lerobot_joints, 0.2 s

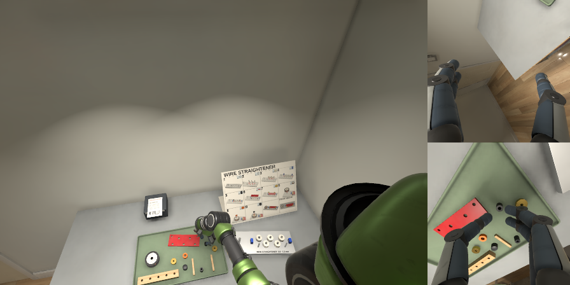R joints 8 2 77 30 -50 128, 518 -241 865, -1 -1 -100, -87 -50 1, 21, tips 0 -20 145, 12 19 147, -12 19 147. L joints 10 -25 138 0 -105 0, 402 278 1103, 73 12 -67, -66 -12 -74, 126, tips 0 75 145, 12 -74 147, -12 -74 147. Torso joints 821. Base. Camera 106 -43 1838, 66 -39 -63, -51 -86 0
{"right_j1.pos": 8.1, "right_j2.pos": 2.1, "right_j3.pos": 77.2, "right_j4.pos": 30.3, "right_j5.pos": -50.3, "right_j6.pos": 128.5, "right_grip.pos": 17, "right_thumb_x.pos": 0.0, "right_thumb_y.pos": -19.8, "right_thumb_z.pos": 145.0, "right_index_x.pos": 11.5, "right_index_y.pos": 18.6, "right_index_z.pos": 146.6, "right_middle_x.pos": -11.5, "right_middle_y.pos": 18.7, "right_middle_z.pos": 146.9, "left_j1.pos": 10.3, "left_j2.pos": -24.8, "left_j3.pos": 137.9, "left_j4.pos": 0.2, "left_j5.pos": -105.2, "left_j6.pos": -0.4, "left_grip.pos": 100, "left_thumb_x.pos": 0.0, "left_thumb_y.pos": 75.2, "left_thumb_z.pos": 145.4, "left_index_x.pos": 11.5, "left_index_y.pos": -74.1, "left_index_z.pos": 146.5, "left_middle_x.pos": -11.5, "left_middle_y.pos": -74.1, "left_middle_z.pos": 146.5, "t1.pos": 821.3, "forward.pos": 0.0, "left.pos": 0.0, "turn_left.pos": 0.0}

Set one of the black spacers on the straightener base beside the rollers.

{"right_j1.pos": 8.2, "right_j2.pos": 2.7, "right_j3.pos": 74.1, "right_j4.pos": 31.7, "right_j5.pos": -48.2, "right_j6.pos": 126.5, "right_grip.pos": 17, "right_thumb_x.pos": 0.0, "right_thumb_y.pos": -19.8, "right_thumb_z.pos": 145.0, "right_index_x.pos": 11.5, "right_index_y.pos": 18.7, "right_index_z.pos": 146.6, "right_middle_x.pos": -11.5, "right_middle_y.pos": 18.6, "right_middle_z.pos": 147.0, "left_j1.pos": 10.3, "left_j2.pos": -24.9, "left_j3.pos": 137.9, "left_j4.pos": 0.2, "left_j5.pos": -105.2, "left_j6.pos": -0.4, "left_grip.pos": 100, "left_thumb_x.pos": 0.0, "left_thumb_y.pos": 75.2, "left_thumb_z.pos": 145.4, "left_index_x.pos": 11.5, "left_index_y.pos": -74.1, "left_index_z.pos": 146.5, "left_middle_x.pos": -11.5, "left_middle_y.pos": -74.1, "left_middle_z.pos": 146.5, "t1.pos": 821.3, "forward.pos": 0.0, "left.pos": -0.2, "turn_left.pos": 0.0}
